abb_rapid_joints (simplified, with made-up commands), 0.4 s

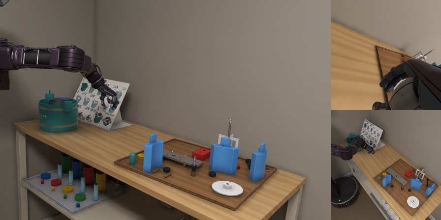R joints 100 62 -112 118 49 -73 92, 500 -262 203, 1 1 -100, 90 -44 0, 25, tips 13 20 104, 20 58 105, 5 58 105, -8 34 55, -18 33 50. Torso joints 737. Base. Camera -276 -1541 547, 65 73 -22, 76 -65 7
MoveAbsJ [100.0,61.8,-112.4,117.7,49.3,-73.0,92.4], v10, fine, tool0;
g_MoveTo 25.2;
Set_thumb [12.9,20.4,104.3];
Set_index [19.6,58.3,105.1];
Set_middle [5.1,58.1,104.9];
Set_ring [-8.0,33.5,55.2];
Set_little [-18.2,32.7,49.9];
Set_torso [737.3];
Set_base [0.0,0.0,0.0];

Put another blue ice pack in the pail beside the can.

MoveAbsJ [100.0,70.6,-111.6,102.9,52.5,-73.5,89.1], v400, fine, tool0;
Set_thumb [13.0,20.2,104.3];
Set_index [19.5,58.4,105.0];
Set_ring [-8.0,33.5,55.3];
Set_little [-18.2,32.9,49.5];
Set_torso [736.4];
Set_base [0.0,-0.2,0.0];
